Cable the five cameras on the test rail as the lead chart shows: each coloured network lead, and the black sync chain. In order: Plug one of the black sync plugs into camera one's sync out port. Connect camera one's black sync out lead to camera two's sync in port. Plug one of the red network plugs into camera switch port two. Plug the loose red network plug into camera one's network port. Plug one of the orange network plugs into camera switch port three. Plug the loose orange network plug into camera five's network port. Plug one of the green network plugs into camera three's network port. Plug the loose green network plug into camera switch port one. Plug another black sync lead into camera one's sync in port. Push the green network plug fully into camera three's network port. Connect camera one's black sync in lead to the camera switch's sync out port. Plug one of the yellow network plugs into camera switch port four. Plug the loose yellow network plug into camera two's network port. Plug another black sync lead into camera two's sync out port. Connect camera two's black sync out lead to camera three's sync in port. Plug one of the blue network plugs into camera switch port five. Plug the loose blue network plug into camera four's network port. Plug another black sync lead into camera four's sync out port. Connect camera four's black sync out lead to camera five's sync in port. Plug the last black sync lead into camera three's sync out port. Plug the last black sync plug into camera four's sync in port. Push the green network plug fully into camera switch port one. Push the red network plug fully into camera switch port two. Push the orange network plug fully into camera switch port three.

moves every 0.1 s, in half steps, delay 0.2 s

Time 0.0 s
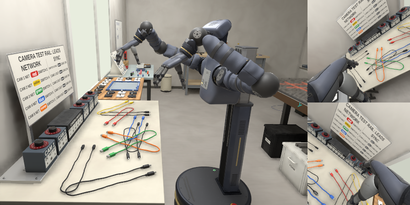C519 R465546579500600500400500493096t515488623i521606624m504606625r487607622l472604602e514529651 L518554483500600500600500507096t515512623i521394624m504394625r487393622l472396602e604546451

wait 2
Ri501500500r500489501l500498501
Ri502500500m501500500r500458494l502476507
Rm502500500r502436467l506446496
Rm502500500r503448447l507438468
Ri501500500r502476454l504461454
Rr501496475l502487462
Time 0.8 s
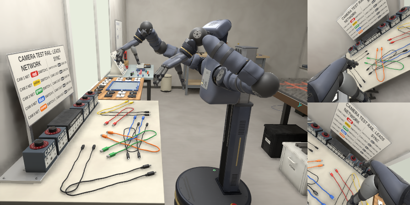C519 R465546579500600500400500493096t515488623i523605624m505606625r488565615l474579609e514529651 L518554483500600500600500507096t515512623i521394624m504394625r487393622l472396602e604546451

Rr500500493l500501484
Rl501500495
Rr500500498
Rl501500498 Li501500500r500511501l500502501
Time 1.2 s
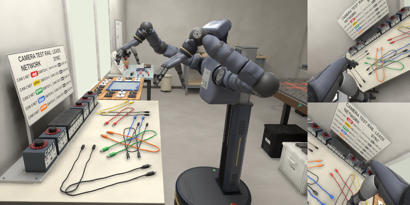C519 R465546579500600500400500493096t515488623i524605624m506606625r490540568l478539562e514529651 L518554483500600500600500507096t515512623i521394624m504394625r487393622l472396602e604546451

Li502500500m501500500r500542494l502524507
Rl500500499 Lm502500500r502564467l506554496
Li502500500r503553448l507562468
Lr502525453l504539454
Lr501504475l501512464
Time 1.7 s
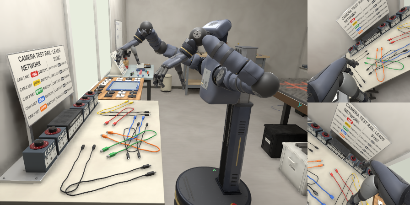C519 R465546579500600500400500493096t515488623i524605624m506606625r490540566l479539560e514529651 L518554483500600500600500507096t515512623i523395624m505394625r488435615l474421609e604546451

Ll501500483
Lr500499497l501500495
Ll501500497
L495500498499500503500r500500499
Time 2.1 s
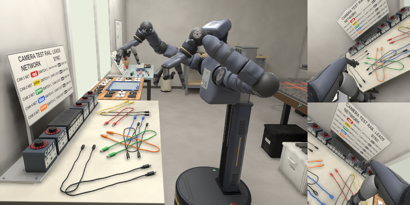C519 R465546579500600500400500493096t515488623i524605624m506606625r490540566l479539560e514529651 L518554483500600500600500507096t515512623i524395624m506394625r490460568l478461563e604546451

L489498497498500505500l500500499
L483498493496500509500
L477498492494500514500e500506500
L469496489492502518500e502506499
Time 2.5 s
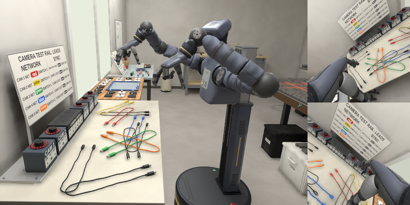C519 R465546579500600500400500493096t515488623i524605624m506606625r490540566l479539560e514529651 L517554482498600499600502507096t515512623i524395624m506394625r490460566l479461560e603546451

L464492488489502522500e502506499
L457490487489502526500e497510499
L452488487487504530500e499512498
L449484486483506532500e497510499
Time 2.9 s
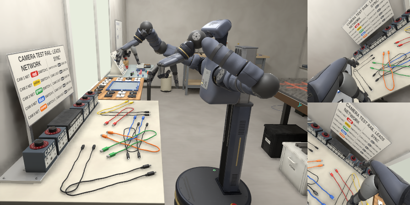C519 R465546579500600500400500493096t515488623i524605624m506606625r490540566l479539560e514529651 L510553480486599493599515505096t515512623i524395624m506394625r490460566l479461560e604547451

L449478489478508535500e496514497
L447474494475512538500e495516498
L447468499472514540500e496514497
L449466507470518541500e496512497
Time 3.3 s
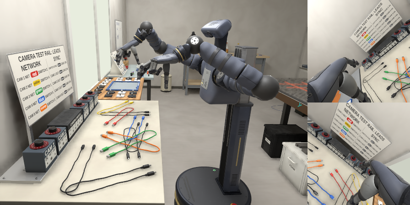C519 R465546579500600500400500493096t515488623i524605624m506606625r490540566l479539560e513529651 L499549476463591483593537498096t515512623i524395624m506394625r490460566l479461560e604549451

L453462518466522543500e495514496
L459462533463526545500e494512497
L467464548458530545500e492510498
L474468562453534544500
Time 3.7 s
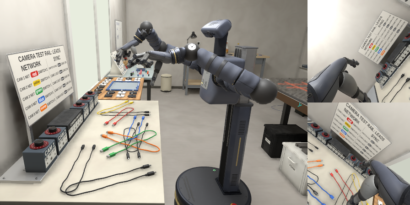C519 R465546578500600500400500493096t515488623i524605624m506606625r490540566l479539560e514529651 L487541477435570471576560475096t515512623i524395624m506394625r490460566l479461560e602553450

L483472573449536544500
L492478577446536543500
L497488574443536542500e488510499
Re500498500 L500498571441532539500e487506500
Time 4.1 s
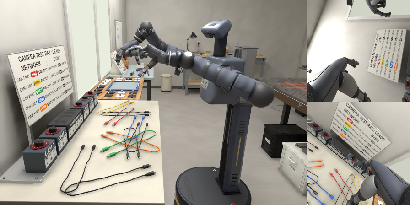C519 R465546579500600500400500493096t515488623i524605624m506606625r490540566l479539560e514529651 L480533490410534472544565438096t515512623i524395624m506394625r490460566l479461560e600556450

L501508565439530535500e482508501
Re500500500 L505518563436528532500e480506502
Re502500499 L506540562431528528500e482504501
L508552561428528527500e479504500
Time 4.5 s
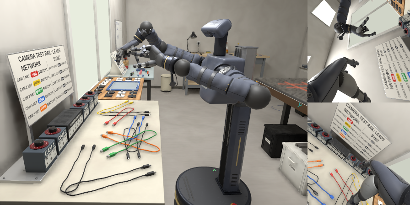C519 R465546578500600500400500493096t515488623i524605624m506606625r490540566l479539560e513529651 L480530506401497489509537408096t515512623i524395624m506394625r490460566l479461560e597558450

Re502498499 L511566558424530527500e479500502
L514572556415530532500e477498499
Re500502500 L517568552405532542500e476492502
L519568549394538552500e473490505
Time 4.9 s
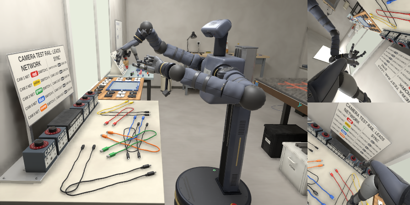C519 R465546579500600500400500493096t515488623i524605624m506606625r490540566l479539560e514528651 L482541521404478517486484402096t515512623i524395624m506394625r490460566l479461560e592558450

L523558538391544563500e473486505
Re500498500 L521556527394546564500e475482504
L518554513398546560500e478478505
L515554499402548555500e478480505
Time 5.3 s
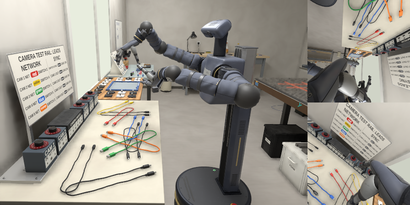C519 R465546579500600500400500493096t515488623i524605624m506606625r490540566l479539560e514528651 L487555533426474562486416447096t515512623i524395624m506394625r490460566l479461560e587556451

L510554485406548549500e480476506
L508552473408548540500e480476506
L503544460410546535500e484478504
L501536452414542530500e488476504
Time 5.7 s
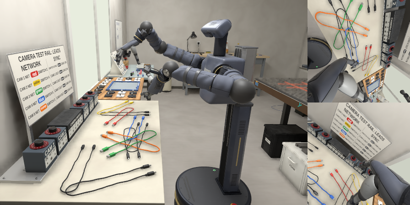C519 R465546579500600500400500493096t515488623i524605624m506606625r490540566l479539560e514528652 L492568534460508591520404517096t515512623i524395624m506394625r490460566l479461560e583552452

L499528444419540523500e491472505
L499520439424536516500e490472507
L498512437429532511500e492474507
L498504437434528508500e496476505
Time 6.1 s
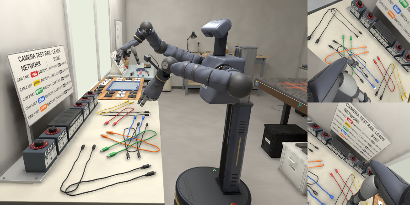C519 R465546579500600500400500493096t515488623i524605624m506606625r490540566l479539560e514528652 L493578523482558579552437558096t515512623i524395624m506394625r490460566l479461560e580547453

L498498437439524505500e497480504
L500494441447520503500e499486503
L501490447453516501500e499484503
L500488454459512499500e497484504
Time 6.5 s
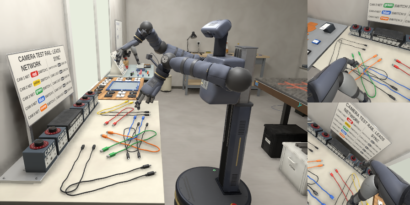C519 R465546579500600500400500493096t515488623i524605624m506606625r490540566l479539560e514528651 L493581507491589544569474567096t515512623i524395624m506394625r490460566l479461560e579542454

L501488463465510498500e499486503
L502490470474508498500
L501490477481504499500
L503494485487502498500
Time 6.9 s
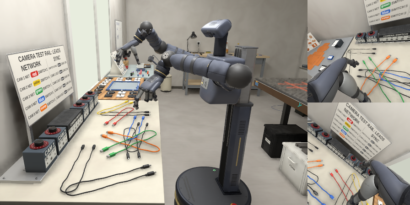C519 R465546579500600500400500493096t515488623i524605624m506606625r490540566l479539560e514528652 L493579496494599516576494565096t515512623i524395624m506394625r490460566l479461560e579539455

L501496493493502499500
hold
hold
hold
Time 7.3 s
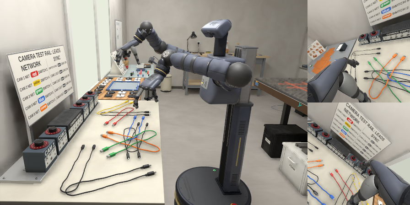C519 R465546579500600500400500493096t515488623i524605624m506606625r490540566l479539560e514528652 L493577491496600506578500563096t515512623i524395624m506394625r490460566l479461560e579538455

R500496500 L501496502
R501484502e499488498 L501484502e501482502
R501468502e500472500 L500468500e501466502
R503454501e501458497 L500454500e500458500
R502450499e501454497 L503450501e500456500
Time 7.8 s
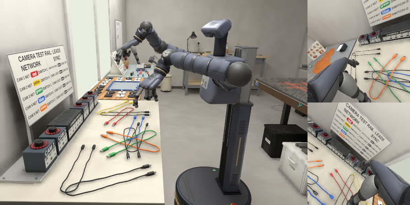C519 R465544579500600500400500493096t515488623i524605624m506606625r490540566l479539560e514527651 L493576491496600506578500563096t515512623i524395624m506394625r490460566l479461560e579537455

R500452500e501454497 L502452499e500456500
R500458500e500458500 L500458500e500458500
R500464500e498462501 L500464500e500460500
R500474500e497468504 L501474502e499464498
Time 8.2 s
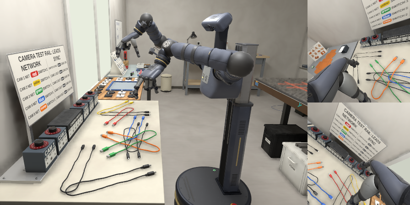C519 R465534579500600500400500493096t515488623i524605624m506606625r490540566l479539560e514518651 L494566491496600505578500563096t515512623i524395624m506394625r490460566l479461560e579527455

L500490500
hold
hold
hold
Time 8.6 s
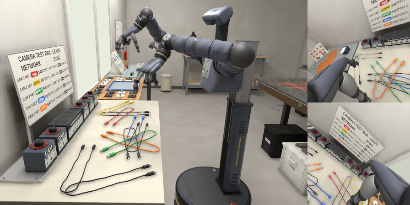C519 R465528579500600500400500493096t515488623i524605624m506606625r490540566l479539560e513511651 L494560491495600505578500563096t515512623i524395624m506394625r490460566l479461560e579520455

hold
B500500502
B500500509
B500500520
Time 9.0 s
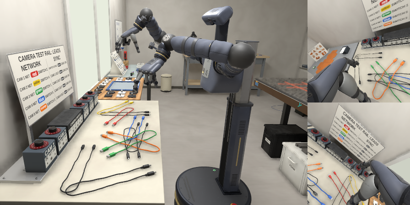C519 R465529578500600500400500493096t515488623i524605624m506606625r490540566l479539560e513512651 L493561491496600506578500563096t515512623i524395624m506394625r490460566l479461560e579521455

B500500532
L503500496 B500500543
R503500496 B500500553
R503500496 L504500498 B500500561
